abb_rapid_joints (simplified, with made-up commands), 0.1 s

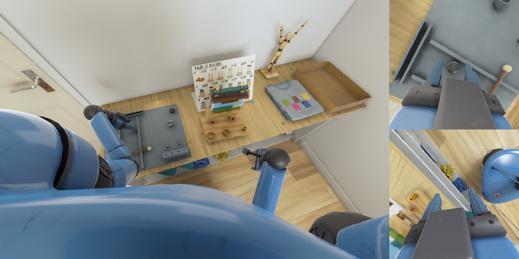R joints 6 -17 135 0 -103 85, 360 -244 854, 25 -2 -97, -97 2 -25, 66. L joints 50 15 90 26 -104 -84, 441 492 819, 32 -28 -90, -66 -75 0, 52. Torso joints 650. Base. Camera 94 14 1558, 47 10 -88, 21 -98 0
T_ROB_R: MoveAbsJ [6.0,-17.4,134.8,0.1,-103.0,85.2], v10, fine, tool0;
T_ROB_R: g_MoveTo 66.4;
T_ROB_L: MoveAbsJ [49.5,15.1,90.2,26.2,-104.2,-84.1], v10, fine, tool0;
T_ROB_L: g_MoveTo 52.0;
Set_torso [650.1];
Set_base [0.0,0.0,0.0];

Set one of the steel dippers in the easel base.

T_ROB_R: MoveAbsJ [6.0,-17.3,134.7,0.1,-103.0,85.2], v10, fine, tool0;
T_ROB_L: MoveAbsJ [50.1,15.1,88.3,25.8,-102.8,-85.8], v100, fine, tool0;
Set_base [0.1,0.1,0.0];
